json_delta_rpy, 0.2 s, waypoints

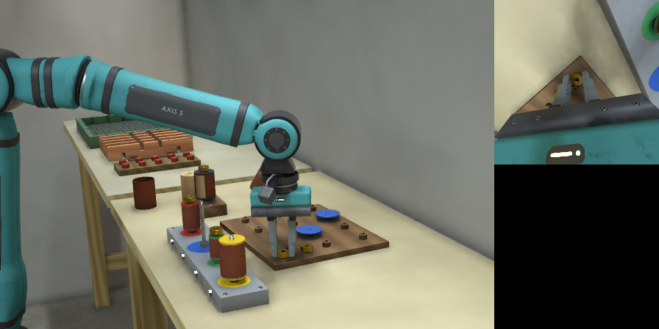R 632 -179 30, 0 0 -100, -96 30 0, 22. Camera 338 -1430 517, 18 95 -24, 98 -19 -5

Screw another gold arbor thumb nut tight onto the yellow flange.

{"arm": {"position": {"x": -4.7, "y": -5.6, "z": 20.8}, "rotation": {"roll": 0.0, "pitch": 0.1, "yaw": 10.0}, "grip": 0.00}}
